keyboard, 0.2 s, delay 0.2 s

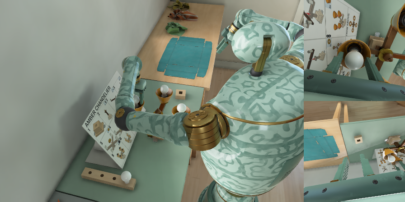R 345 721 1249, -47 88 7, -14 0 -99, 31. L -106 845 984, 0 100 0, 94 0 -33, 58. Base. Camera 1047, -2 66 76, 100 3 0

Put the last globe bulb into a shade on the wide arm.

L> r29 s4 q2
